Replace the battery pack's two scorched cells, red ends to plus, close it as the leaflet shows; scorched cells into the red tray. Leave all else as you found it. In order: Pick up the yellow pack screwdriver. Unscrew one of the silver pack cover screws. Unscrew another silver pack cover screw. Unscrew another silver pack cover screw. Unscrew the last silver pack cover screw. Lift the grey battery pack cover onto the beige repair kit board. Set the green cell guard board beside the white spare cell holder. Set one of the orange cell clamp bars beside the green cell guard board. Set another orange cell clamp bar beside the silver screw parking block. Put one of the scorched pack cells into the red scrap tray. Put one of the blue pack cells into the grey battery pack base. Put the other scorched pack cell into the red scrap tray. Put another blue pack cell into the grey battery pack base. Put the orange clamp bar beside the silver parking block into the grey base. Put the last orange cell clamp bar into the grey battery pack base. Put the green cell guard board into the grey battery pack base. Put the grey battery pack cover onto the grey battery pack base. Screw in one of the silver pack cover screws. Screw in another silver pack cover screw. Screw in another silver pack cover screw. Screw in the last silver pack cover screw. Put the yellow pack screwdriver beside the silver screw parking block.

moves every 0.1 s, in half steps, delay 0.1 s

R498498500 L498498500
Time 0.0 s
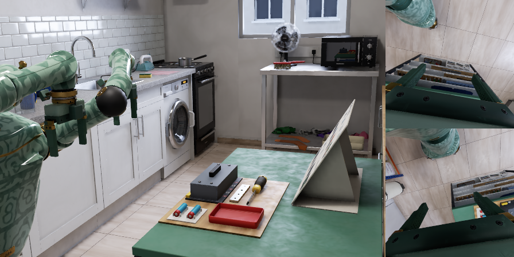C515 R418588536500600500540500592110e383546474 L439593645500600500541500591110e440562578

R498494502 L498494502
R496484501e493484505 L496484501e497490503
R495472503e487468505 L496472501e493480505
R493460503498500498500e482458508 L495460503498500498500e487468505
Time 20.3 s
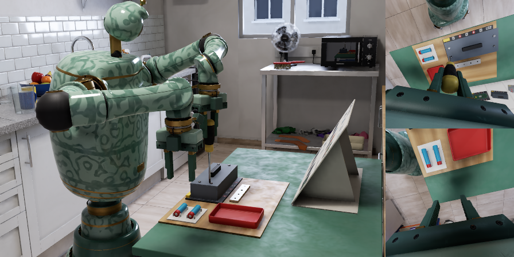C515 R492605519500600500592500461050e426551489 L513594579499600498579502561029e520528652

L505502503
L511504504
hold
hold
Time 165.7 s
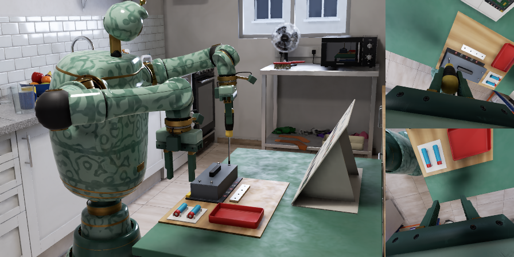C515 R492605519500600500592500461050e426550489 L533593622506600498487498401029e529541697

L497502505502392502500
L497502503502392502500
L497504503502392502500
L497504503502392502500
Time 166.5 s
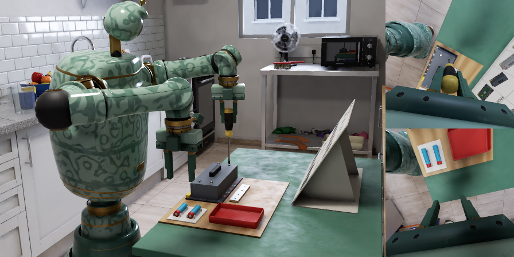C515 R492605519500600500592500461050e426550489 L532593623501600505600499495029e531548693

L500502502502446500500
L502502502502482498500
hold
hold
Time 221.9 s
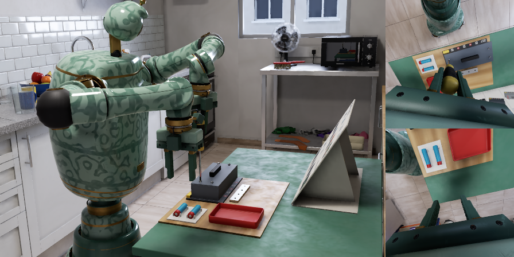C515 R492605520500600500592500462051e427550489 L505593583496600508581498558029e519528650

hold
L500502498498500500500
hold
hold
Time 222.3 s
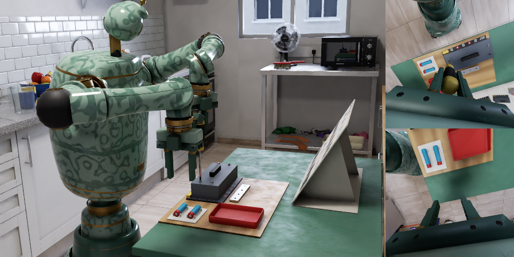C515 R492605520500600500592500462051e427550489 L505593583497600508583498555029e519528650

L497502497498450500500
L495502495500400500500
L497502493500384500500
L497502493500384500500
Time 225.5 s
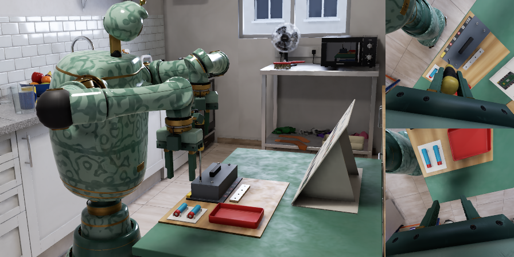C515 R492605520500600500592500462051e427550489 L506592583500600508600500503029e524544650

L507472516498536498500
L513470534496566499500
L525480556496580499500
L535494575498584498500
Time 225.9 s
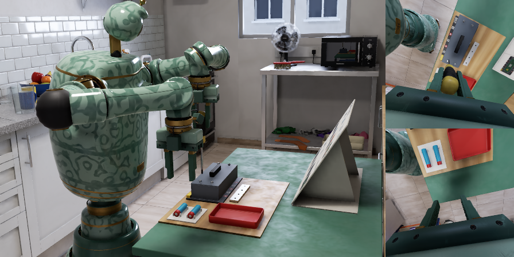C515 R492605520500600500592500462051e427550489 L508587588503600506595499469029e525539654

L537498584500584498500
L537498584500584498500
L536498581500584498500
L536498581500584498500
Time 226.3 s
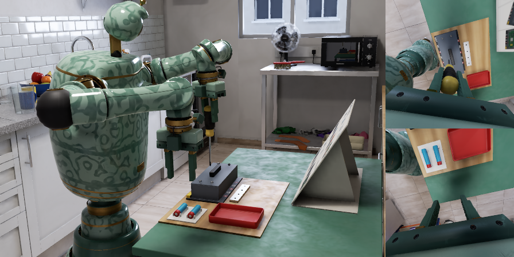C515 R492605520500600500592500462051e427550489 L517587606507600503557498418029e529535674

L536500581500584498500
L531502574500584498500
L520516549500582498500
L511528523500578498500
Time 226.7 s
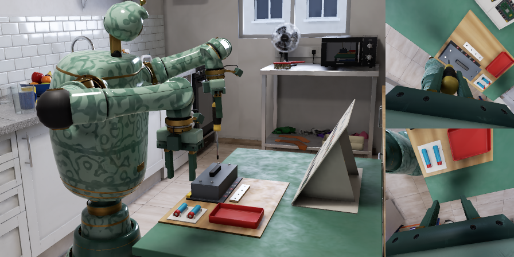C515 R492605520500600500592500462051e427550489 L524588623508600498496499400029e528534694

L505520507502548498500
L500506502500516500500
L498498500500502500500
hold
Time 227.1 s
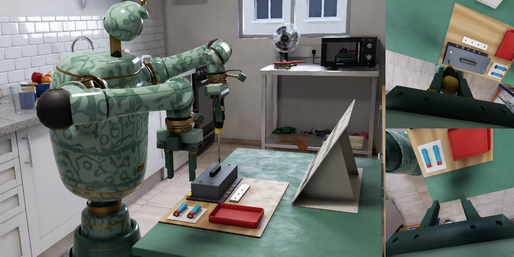C515 R492605520500600500592500462051e427550489 L525591624507600497467499406029e527536699

hold
L497498503
L494496507
hold
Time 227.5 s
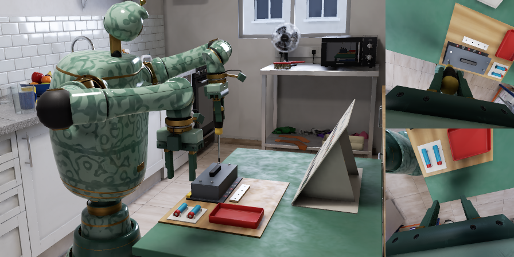C515 R492605520500600500592500462051e427550489 L525591625507600497467500406029e527535699

hold
hold
L500500500
L500504500
L500510500500506500500
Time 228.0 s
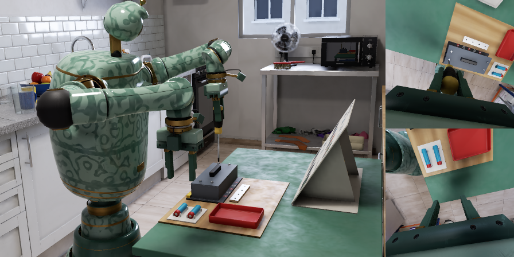C515 R492605520500600500592500462051e427550489 L524591625507600497467500405029e527535699

L498508498500536500500
L499504496498568498500
L497504495498584498500
L497502497498588498500
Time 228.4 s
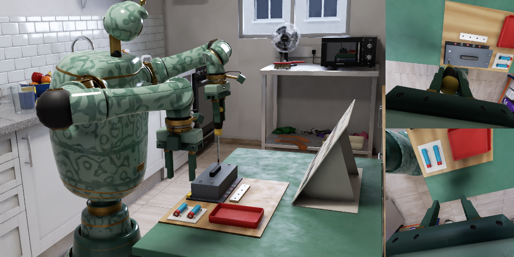C515 R492605520500600500592500462051e427550489 L524592625506600496444500417029e527536700

L497502497498586498500
L495500497498586498500
L494500499498586498500
L494500499498586498500
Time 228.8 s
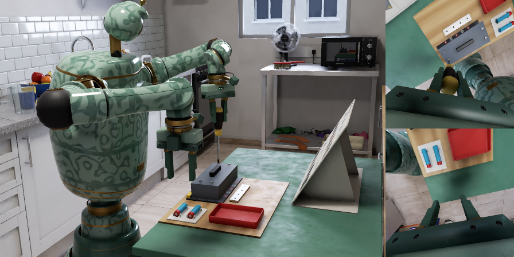C515 R492605520500600500592500462051e427550489 L523592624502600493405500469029e527535701

L496500499498586498500
L496502501498586498500
L494502501498584498500
L496502501499584496500
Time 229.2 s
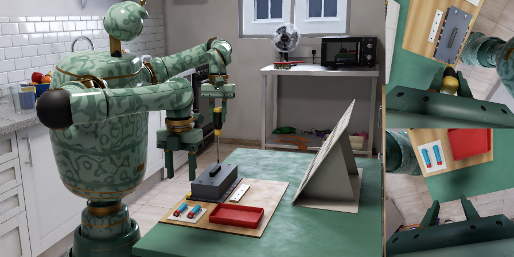C515 R492605520500600500592500462051e427550489 L522593624497600493406500534029e526534701

L495502503498586498500
L497502503498586498500
L497502503498586498500
L497502503498586498500
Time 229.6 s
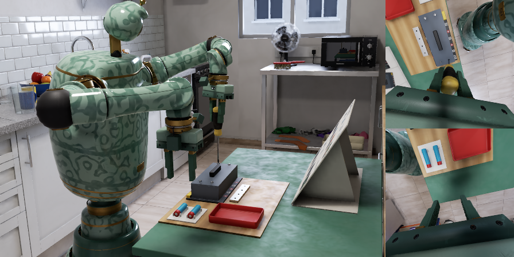C515 R492605520500600500592500462051e427550489 L521593624494600496446500584029e526532700

L499502504498586498500
L499502504498584498500
L499502504498584498500
L501502504498586498500
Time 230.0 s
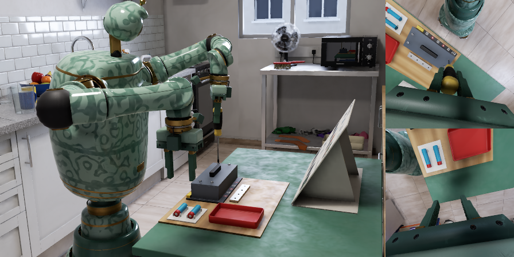C515 R492605520500600500592500462051e427550489 L521593626493600501508500600029e526530698

L501502504497586497500
L501500504497580497500
L502500502498550498500
hold
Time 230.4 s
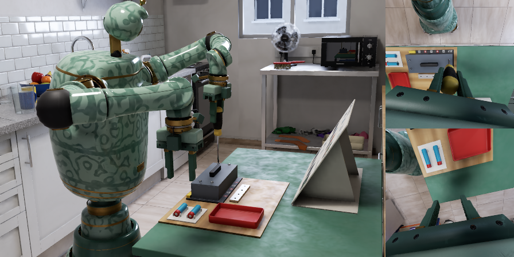C515 R492605520500600500592500462051e427550489 L521593627495600505566500575029e525528697

hold
hold
L499500496498452500500
L497500493500402502500
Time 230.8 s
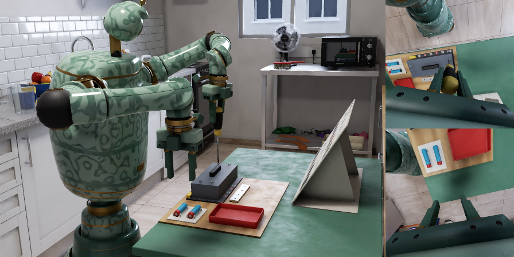C515 R492605520500600500592500462051e427550489 L521593627496600505571499570029e525528696

L499500494500384502500
L499500494500384502500
L501500494500384500500
L501500494500386500500
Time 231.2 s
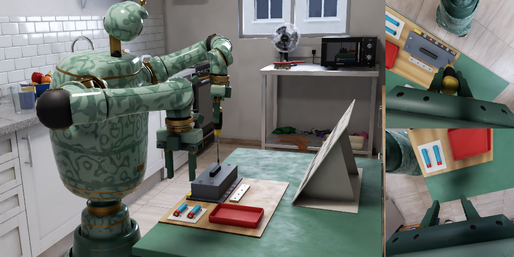C515 R492605520500600500592500462051e427550489 L521593625493600500499499600029e526531698

L505500495500384500500
L505500495500384502500
L507500497500384502500
L506502499500384500500
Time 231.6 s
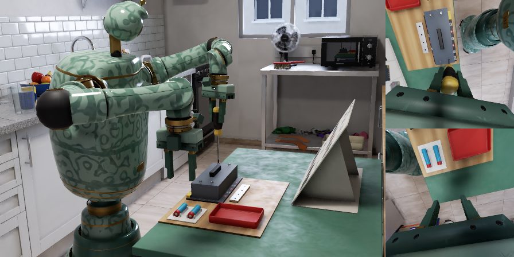C515 R492605520500600500592500462051e427550489 L522593624495600495422500563029e527534700

L506502499500384500500
L508502502502384500500
L507502504502386502500
L507502506502386502500
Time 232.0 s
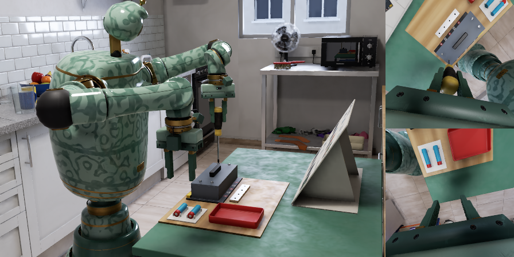C515 R492605520500600500592500462051e427550489 L523592624502600493402500479029e527537701

L505502505502384500500
L503502507502384500500
L501502506502384500500
L500502508502384502500
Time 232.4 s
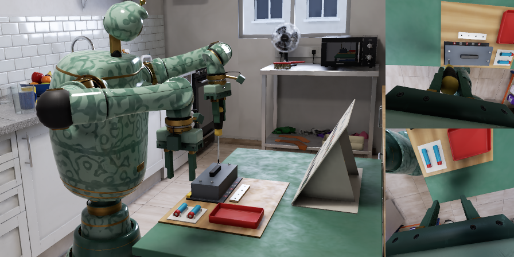C515 R492605520500600500592500462051e427550489 L524592625507600496454500411029e528538700

L500502508502384502500
L498502508502386502500
L496502507502384502500
L494502507502384502500
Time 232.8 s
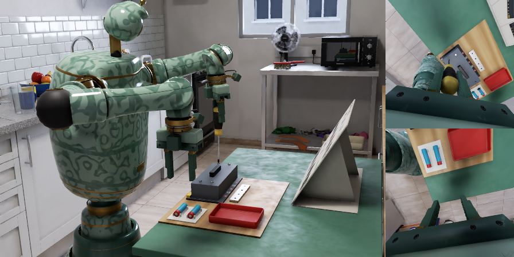C515 R492605520500600500592500462051e427550489 L524592626507600502539499408029e529541698

L493502505502384500500
L493502503502384500500
L493502503502384502500
L494502501502394502500
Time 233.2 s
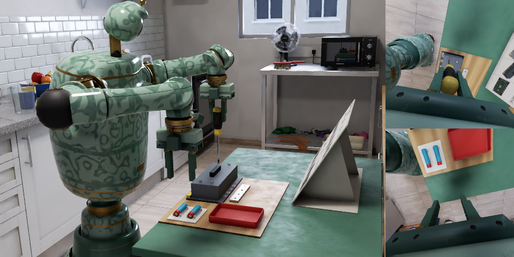C515 R492605520500600500592500462051e427550489 L523592627503600506596499472029e530546696

L496502501500434500500
L500502502500476500500
hold
hold
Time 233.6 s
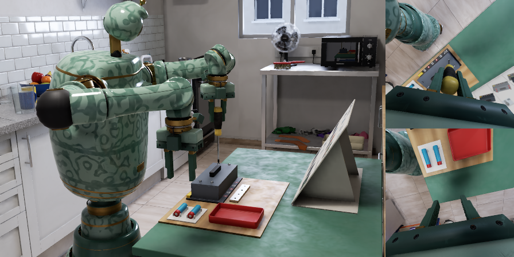C515 R492605520500600500592500462051e427550489 L522592627499600506597500523029e531550696

L500492500
L500480500500510498500
L507480497503546497500
L512490492503584497500
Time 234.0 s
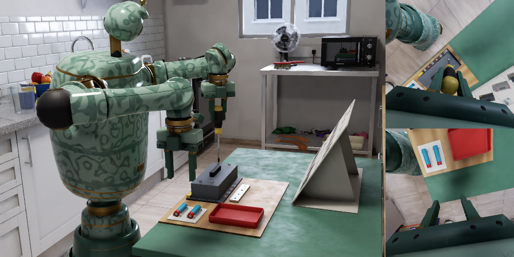C515 R492605520500600500592500462051e427550489 L522591627499600506598500521029e531548695

L519496490500602498500
L525496489500606500500
L529496488500606500500
L530498486498606498500
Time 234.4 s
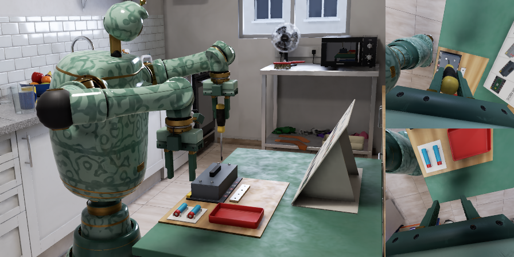C515 R492605520500600500592500462051e427550489 L527589625504600507587500451029e530541694

L526502485498606498500
L519506488498606498500
L512506490498606498500
L508506491498598498500
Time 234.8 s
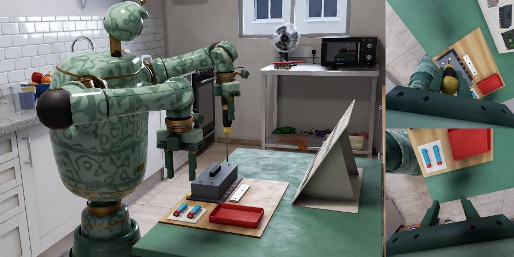C515 R492605520500600500592500462051e427550489 L532590622508600502525500403029e529538694

L503502495500560500500
L500500498500522500500
hold
hold
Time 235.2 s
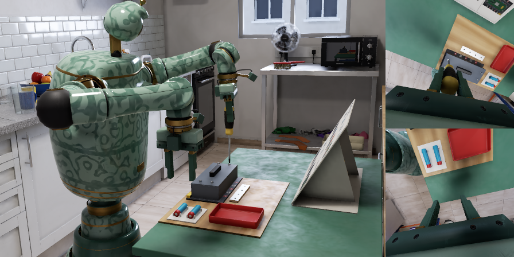C515 R492605520500600500592500462051e427550489 L534591621508600499477501403029e529537695

hold
L497502503
L497506505500504500500
L498506502500536500500
L498504498500568498500
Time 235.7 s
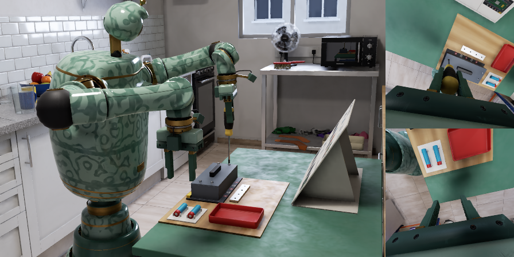C515 R492605520500600500592500462051e427550489 L533592621508600499476501403029e529538695

L497504497500582498500
L497502497500586500500
L497502497500586500500
L495500497500586498500
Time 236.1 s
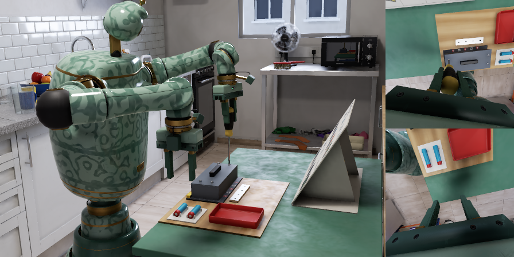C515 R492605520500600500592500462051e427550489 L533592620506600495427501432029e528537696

L494502499500584498500
L494502499500584498500
L494502501500586498500
L494502501500586498500
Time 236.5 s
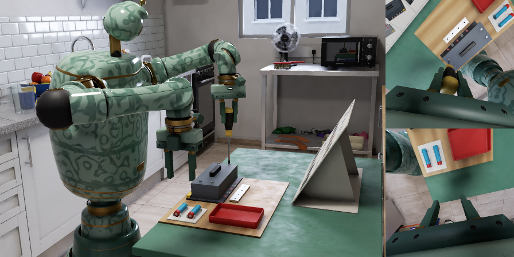C515 R492605520500600500592500462051e427550489 L532593620502600493400501490029e528536697

L496500501500586500500
L496502501500586500500
L495502503500584498500
L495502503500584498500
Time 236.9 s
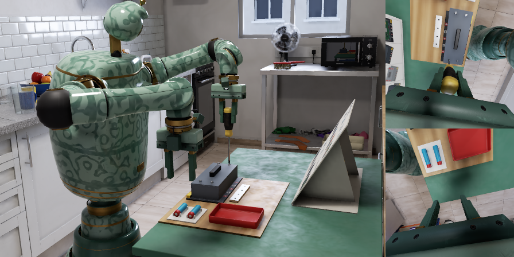C515 R492605520500600500592500462051e427550489 L531593620497600495415500553029e527534696

L495502505500586498500
L497502505500586498500
L497502505500586498500
L497502505500586498500
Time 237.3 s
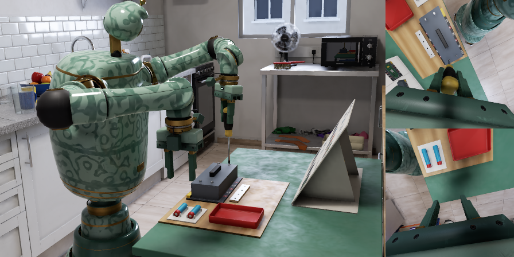C515 R492605520500600500592500462051e427550489 L530593621494600498465500594029e527532695

L499502504500586498500
L501502504500586500500
L501502504498586500500
L501502504498578498500
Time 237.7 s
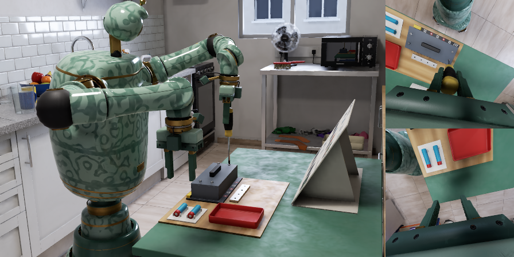C515 R492605520500600500592500462051e427550489 L530593622494600503530499595029e527530693

L500502502498548498500
L500502500500518500500
hold
hold
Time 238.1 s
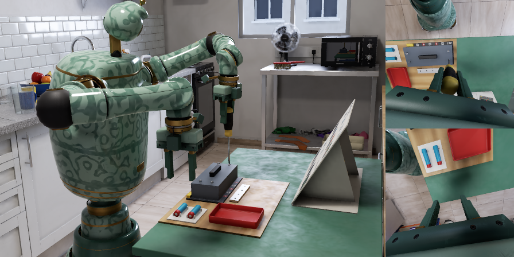C515 R492605520500600500592500462051e427550489 L530593623496600505563498577029e526529692

L498502498498450500500
L497502495498400502500
L499502494500382502500
L500502492500382502500
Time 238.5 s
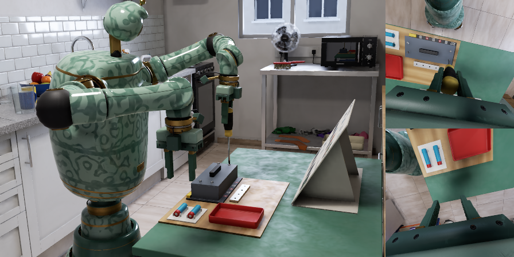C515 R492605520500600500592500462051e427550489 L530593622495600503532499595029e526530693

L502502492500382502500
L503502495498382502500
L505502497498380502500
L505502497500380502500
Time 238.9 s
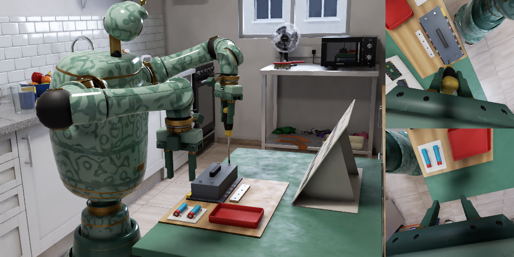C515 R492605520500600500592500462051e427550489 L530593621495600497447500585029e527533695

L507502497500382502500
L506502499500382502500
L508502502500382502500
L507502504502382502500
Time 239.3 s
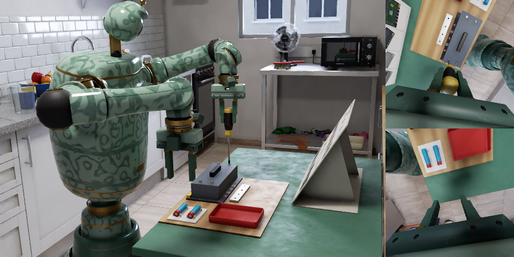C515 R492605520500600500592500462051e427550489 L531593620500600493401501512029e528536697

L507504504502380502500
L505504505502380502500
L503504507502382502500
L502504509502382502500
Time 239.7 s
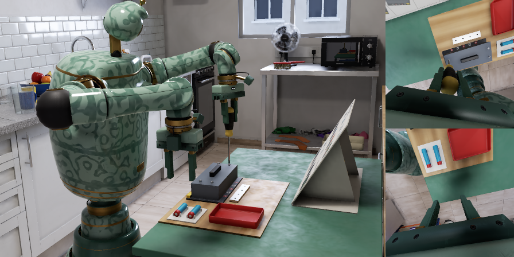C515 R492605520500600500592500462051e427550489 L533592620506600495428500431029e528538697

L500504508502380502500
L498504508502380502500
L498504510502382502500
L496504509502382502500
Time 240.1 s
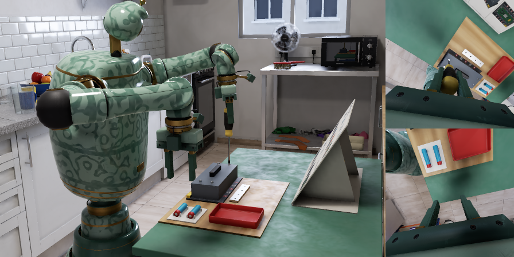C515 R492605520500600500592500462051e427550489 L533592622508600500508500400029e529540695

L494504507502380502500
L492504507502380502500
L493504505500382502500e506532491
L493504505500382502500
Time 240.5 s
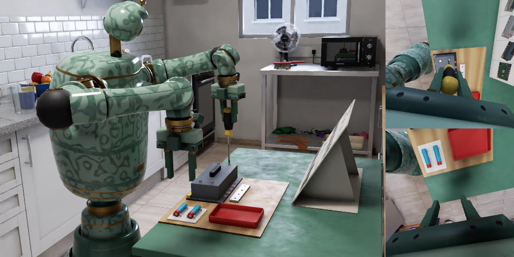C515 R492605520500600500592500462051e427550489 L532592623505600506582499443029e530543693

L493504503500380502500
L494504501502388502500
L496504499502430502500
L498504502502474500500
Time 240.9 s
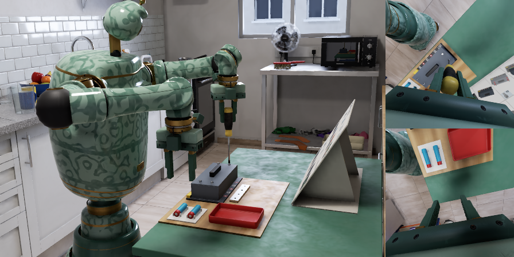C515 R492605520500600500592500462051e427550489 L531592623499600507597499526029e531550692

L500504502
hold
L500502502
L500492502
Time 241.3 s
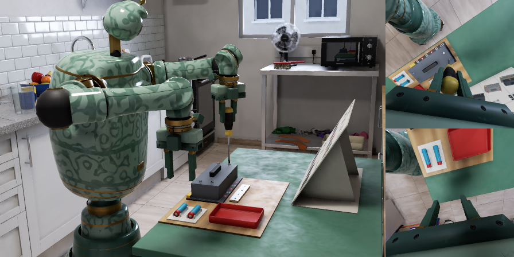C515 R492605520500600500592500462051e427550489 L531592623498600506593499536029e531551692

R499498504500500500486 L499480504
R504502521 L502462517
R511508543 L506452536
R523512573 L515464575
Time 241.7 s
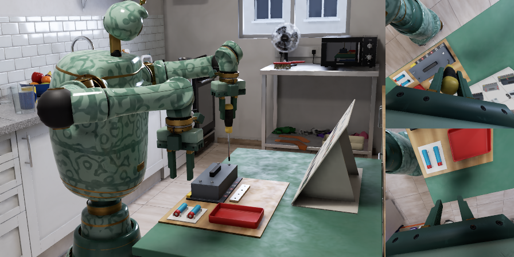C515 R493605521500600500592500462037e428549489 L531588625499600507593499536029e531548693

R530516597 L522482607
R534518610 L525490620500500500500
R533520612 L525490622
R534520610 L525490620
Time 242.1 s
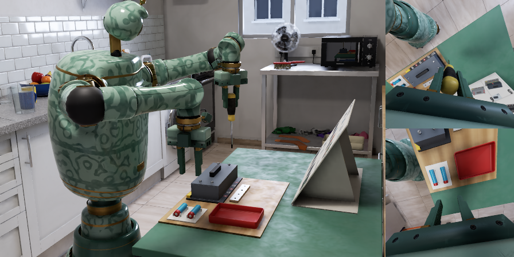C515 R499609541500600500592500462037e445549493 L536583645499600507593499537029e525544712

R534520610502498500500 L525492614500500498500
R533520612 L521494594
R533520612 L514494568
R534520610 L506496536
